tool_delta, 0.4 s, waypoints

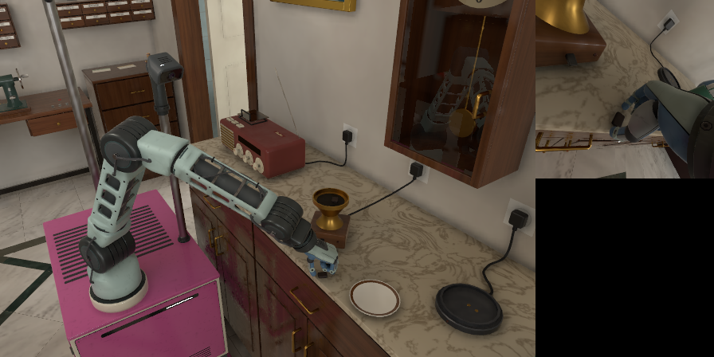R 120 738 815, 0 100 1, 100 0 8, 22, tips 12 15 104, 13 63 105, 5 36 62, -9 34 55, -18 33 50. Camera 755, -2 49 87, 100 4 0

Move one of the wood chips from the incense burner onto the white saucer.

R500500509500500500501t500500500i500500500m500500500r500500500l500500500
